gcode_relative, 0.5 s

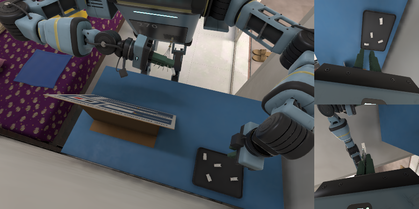R 386 95 281, 4 98 -20, -2 -20 -98, 1. L 605 343 178, 0 -5 -100, 98 -17 1, 16. Base. Camera 738 126 699, -42 -9 -90, -21 98 0

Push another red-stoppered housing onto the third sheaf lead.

T1 G91 G1 X0.0 Y0.0 Z0.0 A0.0 B0.0 C0.0 S0.1
T2 G91 G1 X51.4 Y77.7 Z-88.2 A2.7 B-0.4 C21.8 S16.0
